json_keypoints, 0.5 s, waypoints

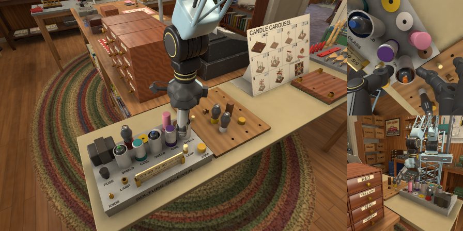R 637 -138 113, 1 -1 -100, 42 -91 2, 46, tips 0 -36 175, 30 105 170, 0 34 178, -30 112 167. Camera 398 239 560, 44 -59 -68, -82 -58 -3
{"arm": {"points": [635.7, -136.5, 232.6, 623.3, -108.0, 112.1, 651.2, -168.2, 113.2], "thumb": [0.0, -35.9, 175.3], "index": [30.3, 105.4, 170.4], "middle": [0.0, 33.7, 177.6], "ring": [-30.3, 112.2, 167.1]}}

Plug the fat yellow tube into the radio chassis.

{"arm": {"points": [634.6, -139.9, 284.5, 621.1, -109.1, 163.9, 651.2, -174.0, 165.1], "thumb": [0.0, -37.1, 176.3], "index": [30.3, 124.5, 156.9], "middle": [0.0, 35.2, 178.6], "ring": [-30.3, 125.0, 157.3]}}
